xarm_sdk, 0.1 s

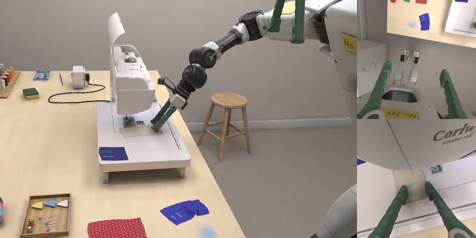R 603 -539 859, 57 -6 -82, -10 -99 0, 45. L 349 -63 1328, 0 0 -100, 0 -100 0, 124. Camera 842 890 1517, -21 -89 -40, -98 20 6
right.set_servo_cartesian([602.5, -538.8, 858.8, 179.9, -35.0, -6.0])
right.set_gripper_position(306)
left.set_servo_cartesian([348.8, -63.1, 1327.7, 180.0, 0.0, 0.0])
left.set_gripper_position(850)

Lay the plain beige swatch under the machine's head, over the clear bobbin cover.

right.set_servo_cartesian([601.8, -569.3, 856.8, 179.9, -35.1, -8.0])
left.set_servo_cartesian([349.0, -63.6, 1327.7, 180.0, 0.0, 0.0])
